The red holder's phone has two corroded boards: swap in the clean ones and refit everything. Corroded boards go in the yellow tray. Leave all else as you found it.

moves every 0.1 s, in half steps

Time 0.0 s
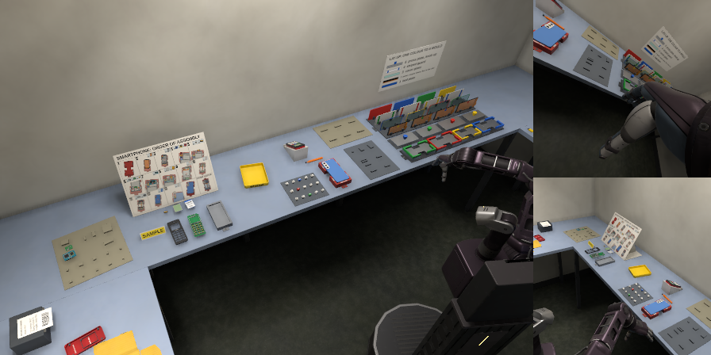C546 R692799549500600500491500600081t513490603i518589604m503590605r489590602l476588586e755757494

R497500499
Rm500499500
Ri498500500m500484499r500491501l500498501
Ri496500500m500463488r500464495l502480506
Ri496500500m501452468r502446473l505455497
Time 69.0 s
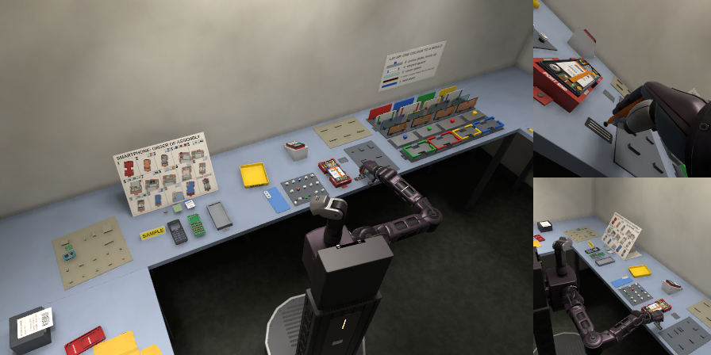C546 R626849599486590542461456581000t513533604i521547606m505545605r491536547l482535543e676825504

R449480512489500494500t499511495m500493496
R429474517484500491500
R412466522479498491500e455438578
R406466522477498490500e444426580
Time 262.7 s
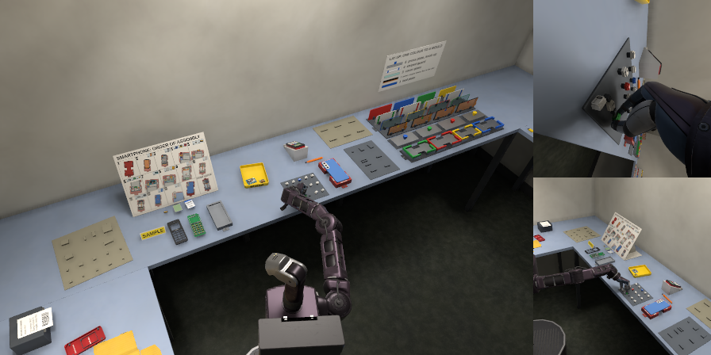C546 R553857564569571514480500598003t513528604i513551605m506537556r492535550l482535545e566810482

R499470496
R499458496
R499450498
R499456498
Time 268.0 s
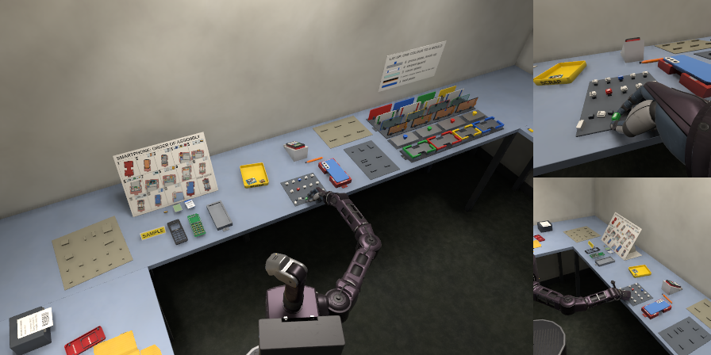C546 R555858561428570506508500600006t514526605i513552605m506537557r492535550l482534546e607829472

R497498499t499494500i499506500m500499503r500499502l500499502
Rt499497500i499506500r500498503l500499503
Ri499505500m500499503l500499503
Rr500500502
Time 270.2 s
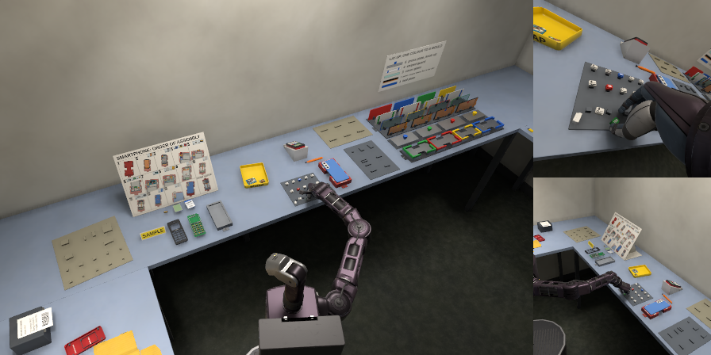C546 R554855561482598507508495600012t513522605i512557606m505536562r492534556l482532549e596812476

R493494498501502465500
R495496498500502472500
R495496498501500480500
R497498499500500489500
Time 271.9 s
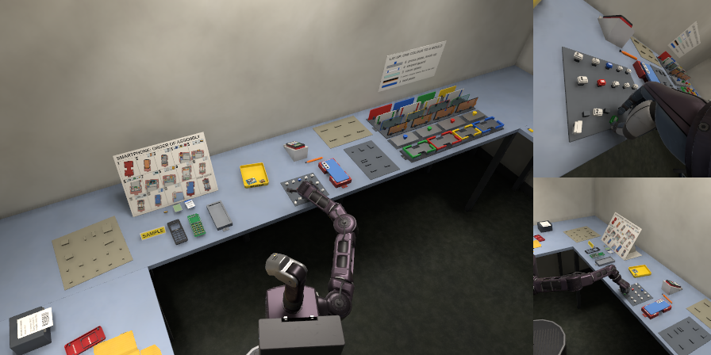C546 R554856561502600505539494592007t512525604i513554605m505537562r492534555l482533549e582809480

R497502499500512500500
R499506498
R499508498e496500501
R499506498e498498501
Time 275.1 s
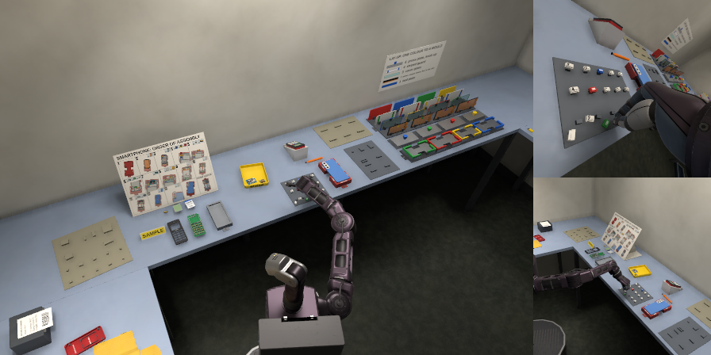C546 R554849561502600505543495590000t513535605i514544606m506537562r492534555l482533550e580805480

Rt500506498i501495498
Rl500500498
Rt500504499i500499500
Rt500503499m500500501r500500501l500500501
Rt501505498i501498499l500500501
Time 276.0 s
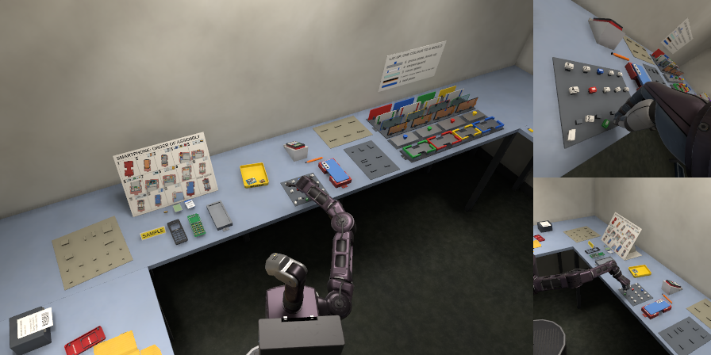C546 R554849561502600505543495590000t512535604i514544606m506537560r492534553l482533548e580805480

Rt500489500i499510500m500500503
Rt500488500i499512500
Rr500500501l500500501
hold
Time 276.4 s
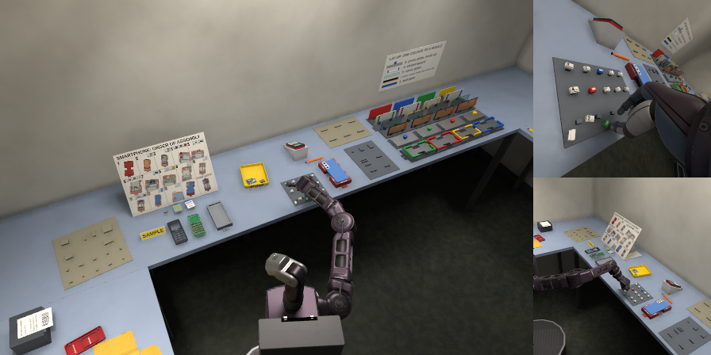C546 R554849561502600505543495590009t512524605i513555606m506537562r492534554l482533550e580805480

Ri500501500
hold
R497504499
R497514499
R497526499498498501500
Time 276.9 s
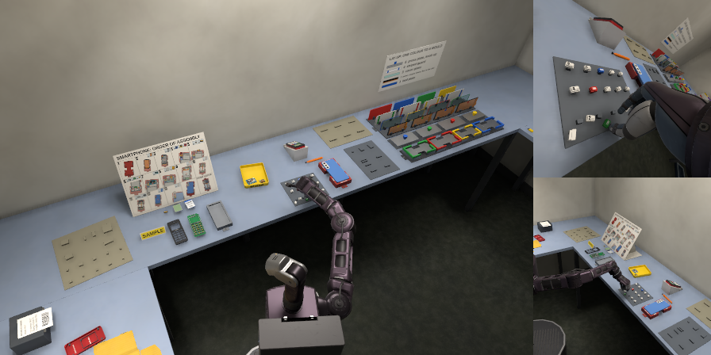C546 R554850561502600505543495590011t512523605i513556606m506537562r492534555l482533550e580806480

R498532501496498501500t501501500
R498528501
R497520499t500501500
R499512498
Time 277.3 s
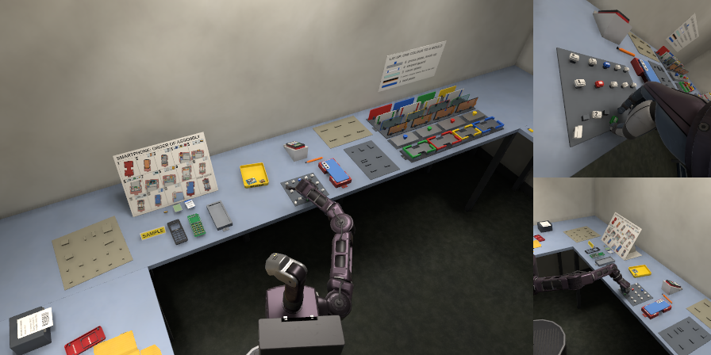C546 R554856561502600503543497590010t513523605i513556606m506537562r492534555l482533550e580809481

R499510498
R499508498
R499510498
R499506498
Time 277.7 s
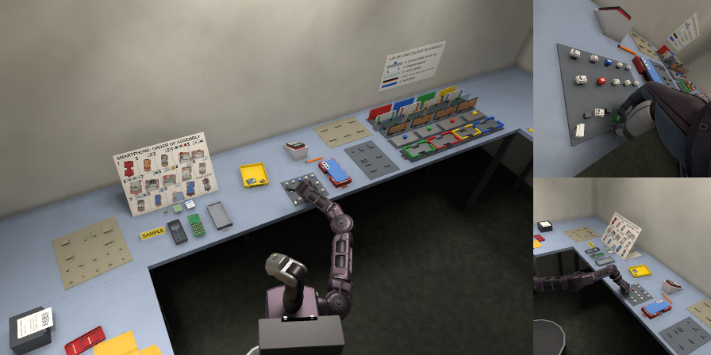C546 R554858561502600503543496590010t512524604i513556606m506537562r492534555l482533550e580810481

hold
hold
R497502499t500504500i500494500
R497500499
Rt500505500i500494500
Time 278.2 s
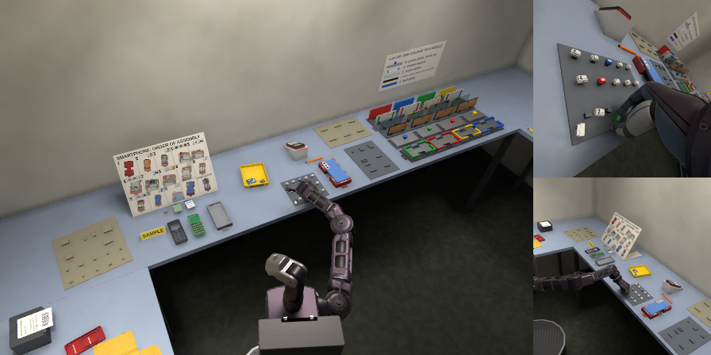C546 R554858561502600503543497590007t512525605i513552606m506537562r492534555l482533550e580810481

Rt501506500i501493500
Rt501504500
Rt501505498i501494497m500500499
R499502498t501507497i501493496m500500497r500500498l500500498
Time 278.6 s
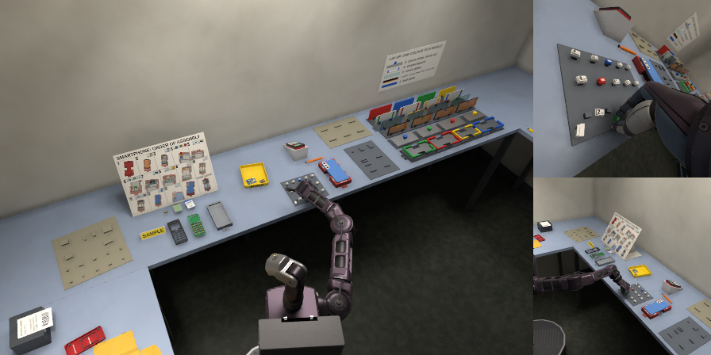C546 R554858561502600503543496590004t512526605i513548607m506537562r492534555l482533550e580810481

Rt501508497i501494497l501500498
Rt501507498m500500497r500500498
Rm500500497r499500498l501500498
R499498498
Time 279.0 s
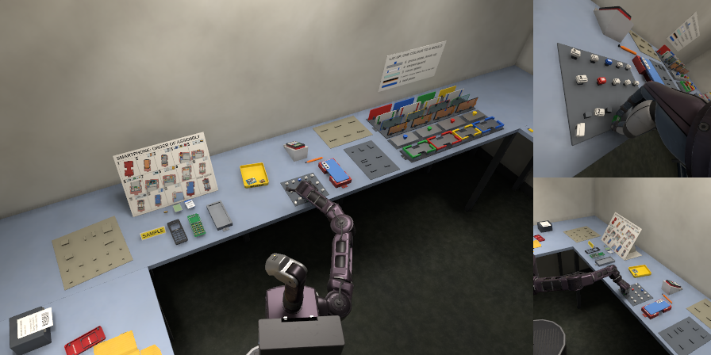C546 R554858561502600503543496590004t513526604i513548605m506537558r492534552l483533547e580810481

R499496498m500500497r500500498l500500498
R497494499
R497494499
Rr500501498l500501499
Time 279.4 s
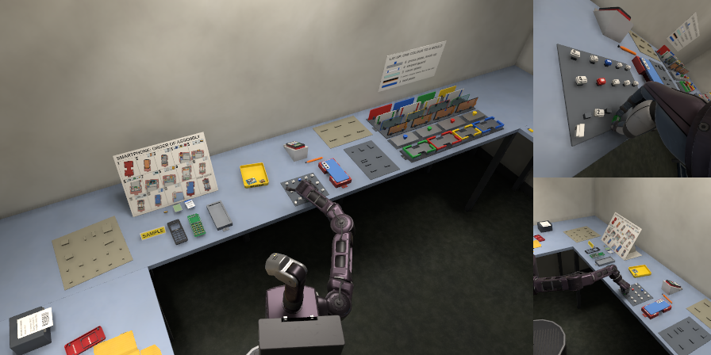C546 R554857561502600503543496590004t513526604i513548605m506537556r492534551l482533546e580810481

R499496498
hold
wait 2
R497494499
R497492499
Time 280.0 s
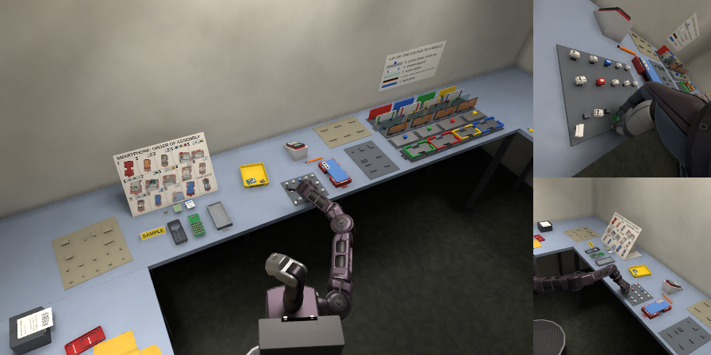C546 R554857561502600503543496590004t513526604i513548605m506537556r492535549l482534545e580810481

R497488497
R499486496
R499486498
R500488500500498500500
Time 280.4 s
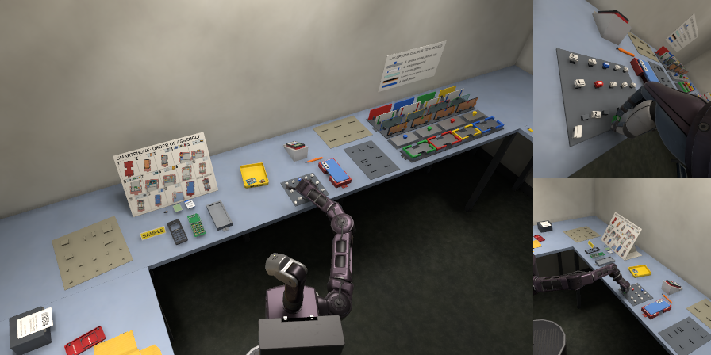C546 R554855561502600503543496590004t513526604i513548605m506537556r492535549l482534545e580809480

R498492501500496500500
R498494501500494500500
R498496501500492500500
R498498501500488500500
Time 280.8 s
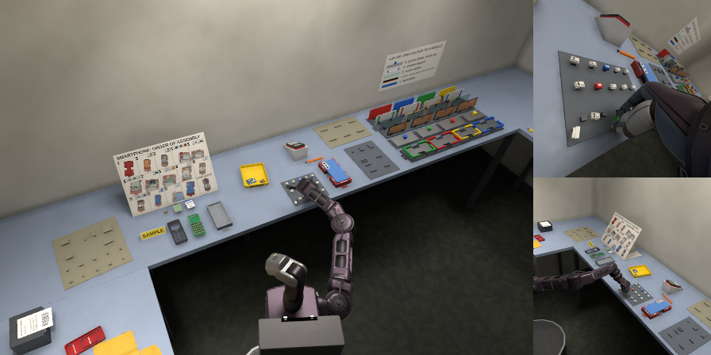C546 R554854562501600503539497592004t513526604i513548605m506537556r492535549l482534545e580809480

R499498503500486500500
R499498503500486500500
R499498503500486500500
R499498503502484499500
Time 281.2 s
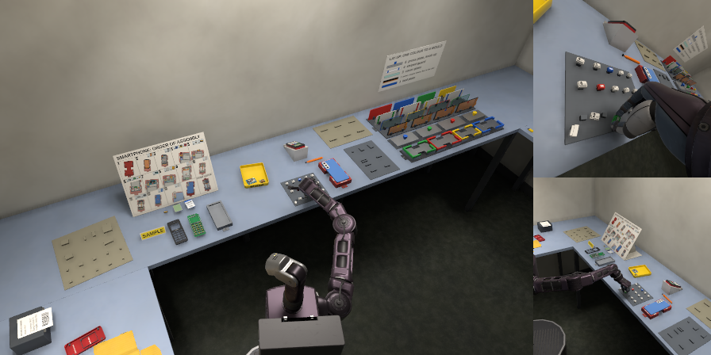C546 R554854563501600503530497595004t513526604i513548605m506537556r492535549l482534545e582809480

R500498504502482499500
R498498505500478500500
R498498507500474500500
R499498509500470500500
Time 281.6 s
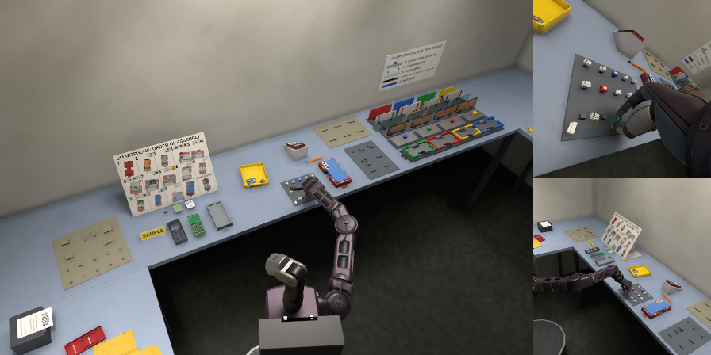C546 R554853564501600503516496599004t513526604i513548605m506537556r492535549l482534545e584810480

R499500509500466500500e506506500
R499500509500466500500
R499498509500466500500
R499498509500468500500
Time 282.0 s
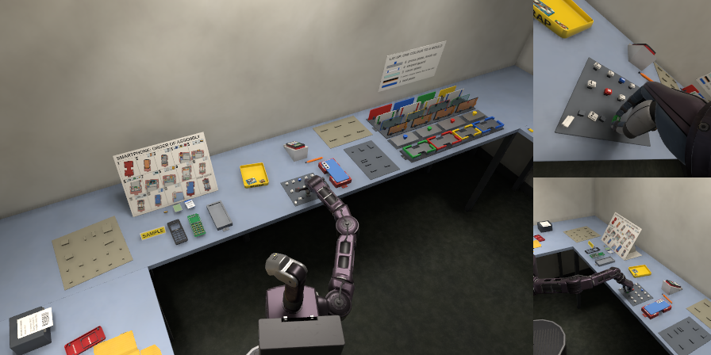C546 R554854566500600503493497600004t513526604i513548605m506537556r492535549l482534545e585812480

R499498509500470500500
R498498507500474500500
R498498505502478499500
R500500504502482499500
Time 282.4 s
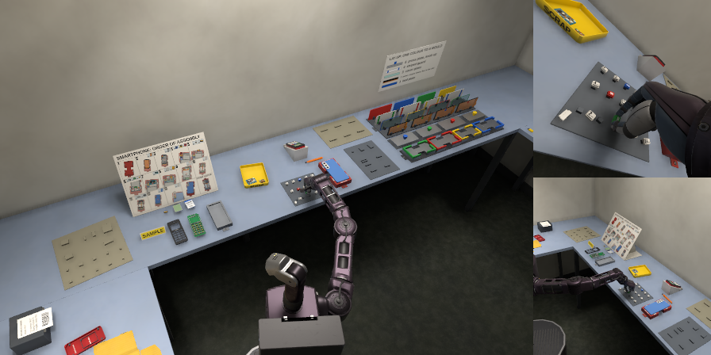C546 R554854568499600503475497597004t513526604i513548605m506537556r492535549l482534545e583815481

R499498503500486500500
R498498501500488500500
R496498501500492500500
R498500501500494500500
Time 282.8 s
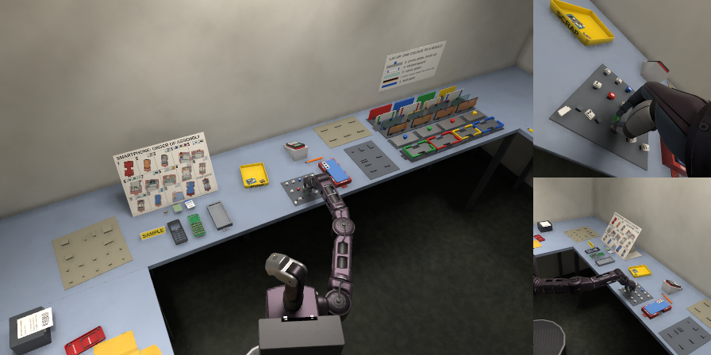C546 R554854569499600503466496594004t513526604i513548605m506537556r492535549l482534545e580816482

hold
R499498498
hold
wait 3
R499498496
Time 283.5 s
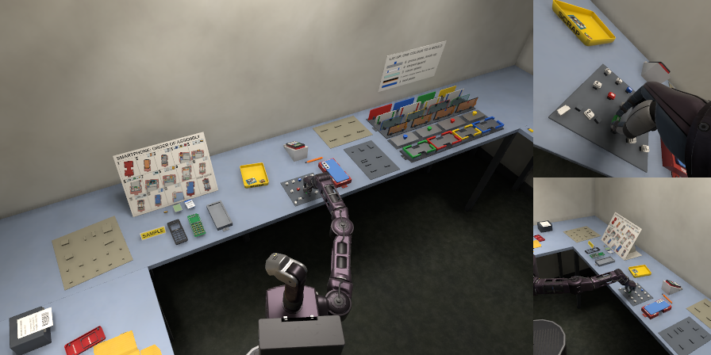C546 R554854569499600503465497594004t513526604i513548605m506537556r492535549l482534545e579816482

R498498494 B501499501
R499498492 B502498502
R501498491 B503497503
R503498490500502500500 B504496504
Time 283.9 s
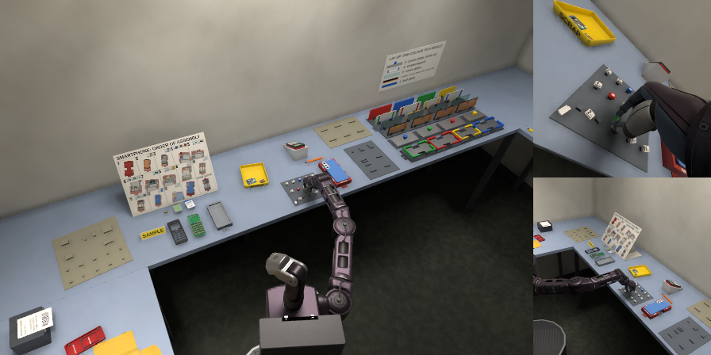C546 R554854569499600503465496594004t513526604i513548605m506537556r492535549l482534545e582816482

R501498487 B505495505
R502498484500502500500 B505494505
R502500482500502500500 B506493506
R503498480500504500500 B506493507
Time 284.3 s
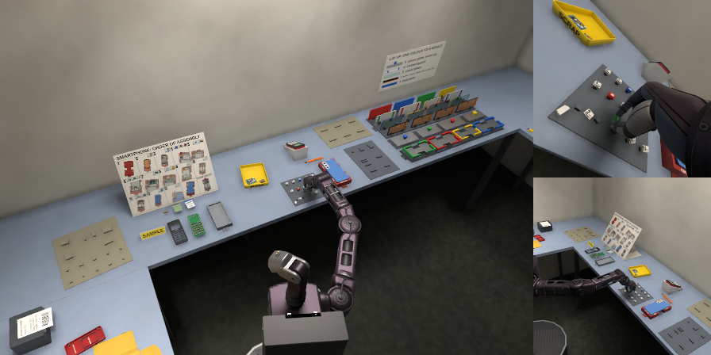C546 R554853569499600503465496594004t513526604i513548605m506537556r492535549l482534545e588816484

R502498478 B507492508
R502498478500504500500 B508492508
R504498477 B509491509
R503500475500504500500e528486489 B509490509
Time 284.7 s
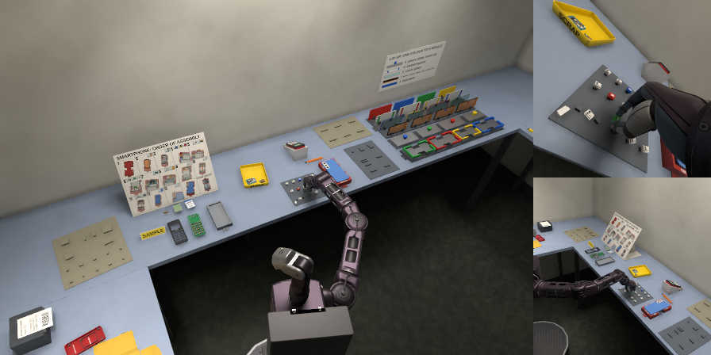C546 R554853569499600504465496594004t513526604i513548605m506537556r492535549l482534545e595814487

R502498473500504500500 B509489510
R505498470500504500500t500507498 B510489510
R503500471498504501500 B510489511
R503498471499504498500 B511488511
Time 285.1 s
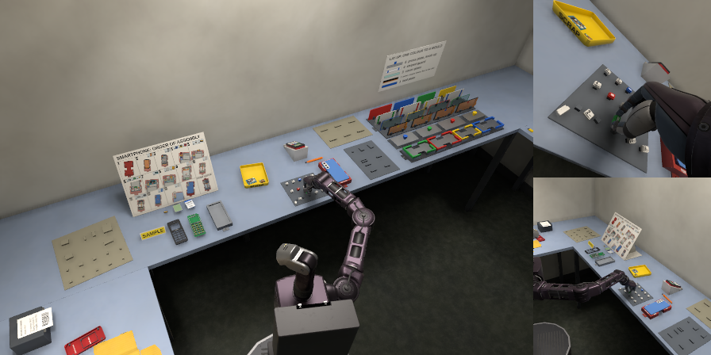C546 R554854569498600503465496594003t512527604i513548605m506537556r492535549l482534545e602812491

R505498468499506498500 B511488512
R506498467500506500500 B512488512
R505500468 B512488512
R504498466500504500500 B512487512
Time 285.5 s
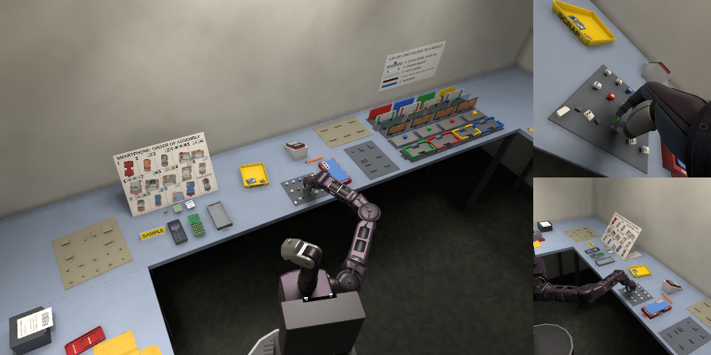C546 R554854570499600503465496594003t512527604i513549606m506537556r492535549l482534545e609811497

R504498466500506500500 B511487512
R506498465500506500500 B511487513
R504498466500504500500 B512487513
R505498468499504498500 B512487512
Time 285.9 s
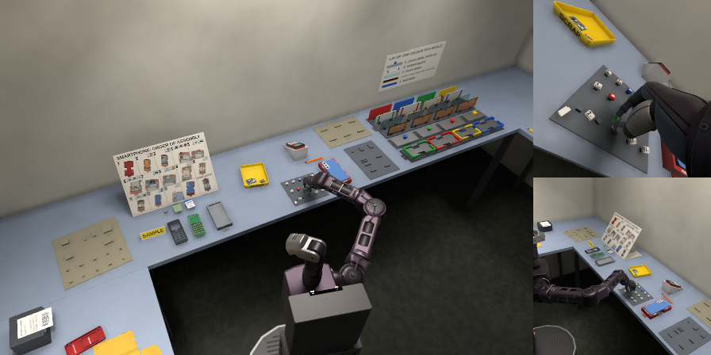C546 R554853569499600504465496593003t512527604i513549606m506537556r492535549l482534545e615810503

R505500470499506498500 B512488512
R505500468500506500500 B511488512
R505498468500504500500e519490488 B511488512
R505498470498504501500 B511488511
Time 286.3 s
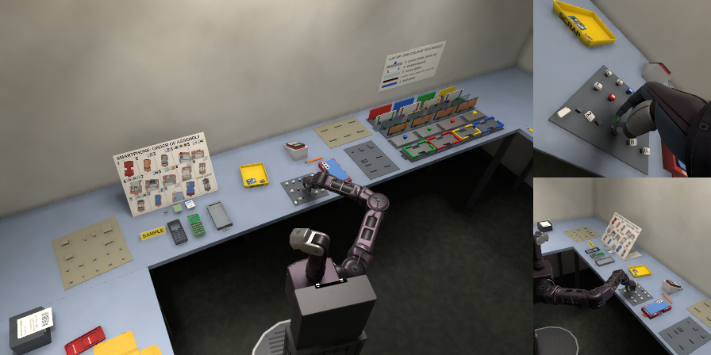C546 R554854570499600503465496593003t512527604i513549606m506537556r492535549l482534545e619809509

R505498470500504500500 B511488511
R503500471500504500500 B510489510
R503498471500504500500 B510489510
R502498473500504500500 B509490510
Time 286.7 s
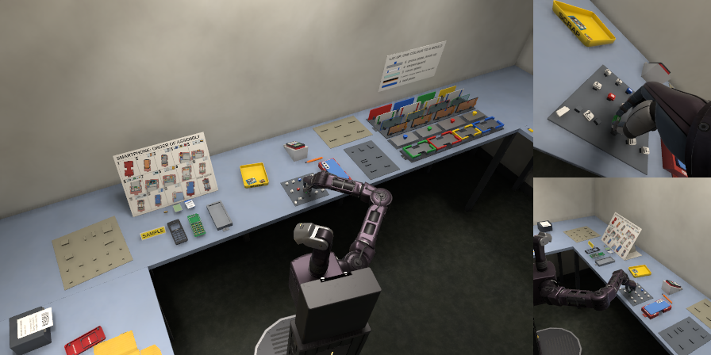C546 R554853570499600503465496593003t512527604i513549606m506537556r492535549l482534545e623808515

R501498476500504500500 B509491509
R504498477499504498500 B508492508
R503498480499504498500 B507492508
R503500481 B506492507
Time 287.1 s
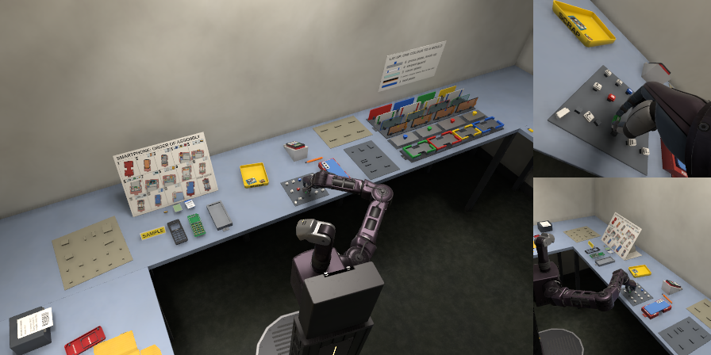C546 R553853570499600503465497594003t512527604i513549606m506537556r492535549l482534545e625808520

R503498481500502500500 B506493506
R502498482500502500500 B506494506
R499500486500502500500 B505495505
R500500489500502500500 B504496504
